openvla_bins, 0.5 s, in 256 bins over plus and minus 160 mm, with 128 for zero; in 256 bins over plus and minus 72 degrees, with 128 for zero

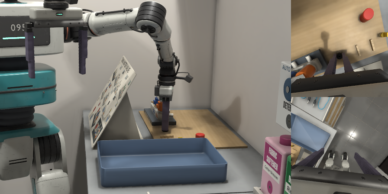R -234 -68 1243, -2 97 24, -87 10 -48, 128. L 77 113 1812, -2 97 25, -9 24 -97, 23. Base. Camera 566, 2 -97 -24

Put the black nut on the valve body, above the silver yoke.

128 128 128 128 128 128 255 129 75 121 128 121 126 1 128 128 128
